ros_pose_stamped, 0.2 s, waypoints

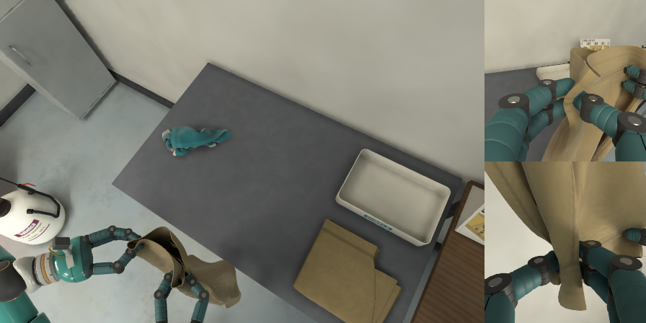R 460 -34 538, 77 58 -26, -55 81 19, 0, tips 0 -10 143, 12 6 146, -12 8 147. L 461 93 538, 77 -59 -26, -56 -81 19, 0, tips 0 12 145, 12 2 145, -12 -1 145. Base. Camera 534 -203 1170, 28 29 -92, 53 -84 -10
right_pose: {position: {x: 0.4595, y: -0.0336, z: 0.5384}, orientation: {x: -0.178, y: 0.773, z: 0.248, w: 0.556}}
right_gripper: {position: 0.0000}
right_thumb: {thumb_x: 0.0000, thumb_y: -0.0098, thumb_z: 0.1432}
right_index: {index_x: 0.0115, index_y: 0.0057, index_z: 0.1459}
right_middle: {middle_x: -0.0115, middle_y: 0.0079, middle_z: 0.1470}
left_pose: {position: {x: 0.4611, y: 0.0927, z: 0.5376}, orientation: {x: 0.773, y: -0.179, z: 0.554, w: 0.252}}
left_gripper: {position: 0.0000}
left_thumb: {thumb_x: 0.0000, thumb_y: 0.0120, thumb_z: 0.1451}
left_index: {index_x: 0.0115, index_y: 0.0016, index_z: 0.1453}
left_middle: {middle_x: -0.0115, middle_y: -0.0009, middle_z: 0.1455}
base: {forward: 0.0000, left: 0.0000, turn_left: 0.000}

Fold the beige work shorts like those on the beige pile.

right_pose: {position: {x: 0.4595, y: -0.0346, z: 0.5397}, orientation: {x: -0.174, y: 0.771, z: 0.247, w: 0.560}}
right_thumb: {thumb_x: 0.0000, thumb_y: 0.0152, thumb_z: 0.1282}
right_index: {index_x: 0.0115, index_y: -0.0171, index_z: 0.1333}
right_middle: {middle_x: -0.0115, middle_y: -0.0163, middle_z: 0.1330}
left_pose: {position: {x: 0.4604, y: 0.0941, z: 0.5375}, orientation: {x: 0.774, y: -0.182, z: 0.552, w: 0.252}}
left_thumb: {thumb_x: 0.0000, thumb_y: -0.0190, thumb_z: 0.1262}
left_index: {index_x: 0.0115, index_y: 0.0223, index_z: 0.1327}
left_middle: {middle_x: -0.0115, middle_y: 0.0201, middle_z: 0.1326}
base: {forward: -0.0001, left: 0.0003, turn_left: 0.000}
